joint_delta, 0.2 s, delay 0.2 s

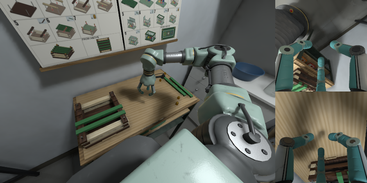R joints 96 66 -101 115 -124 101 72, 430 -352 246, 3 -3 -100, -59 80 -4, 41, tips 0 -28 146, 24 14 147, -25 14 147. L joints 122 88 -115 134 134 -115 -23, 300 402 297, 0 0 -100, 29 96 0, 49, tips 0 33 147, 28 -17 146, -28 -16 147. Torso joints 426. Base. Head -34 46. Camera 91 -45 713, 57 -40 -72, -57 -82 0

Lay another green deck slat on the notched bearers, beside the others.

R473594506376512477462499t500499500i500500500m500500500 L500499500500500500500499t500501500i500500501m500500500 B500500500 E500500
